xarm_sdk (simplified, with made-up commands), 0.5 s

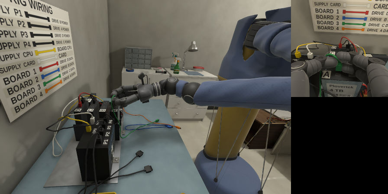R 281 -993 990, 7 -97 -24, -100 -7 -2, 1, tips 0 -15 158, 15 3 158, -15 14 160. Base. Camera 787 -902 1231, -91 9 -41, 7 100 7
arm.set_servo_cartesian([280.6, -992.7, 989.8, -174.5, -76.1, -91.5])
arm.set_gripper_position(7)
arm.move_thumb(0.0, -15.2, 157.5)
arm.move_index(15.2, 2.7, 158.0)
arm.move_middle(-15.2, 14.4, 160.4)
base.move(0.0, 0.0, 0.0)

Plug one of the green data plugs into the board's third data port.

arm.set_servo_cartesian([282.1, -992.0, 982.9, -182.2, -73.8, -84.8])
arm.set_gripper_position(0)
arm.move_thumb(0.0, -7.3, 153.2)
arm.move_index(15.2, -0.9, 155.8)
arm.move_middle(-15.2, 5.2, 156.2)
